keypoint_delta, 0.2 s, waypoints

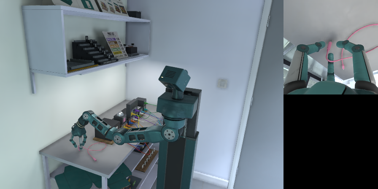R -403 783 1258, 0 100 0, 100 0 -2, 37, tips 0 -26 153, 23 14 152, -24 14 153. Base. Camera 1671, 1 30 95, 100 -4 0

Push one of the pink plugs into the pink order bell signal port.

R501500498492500500510500500t500493500i505503500m495503500 B500500500
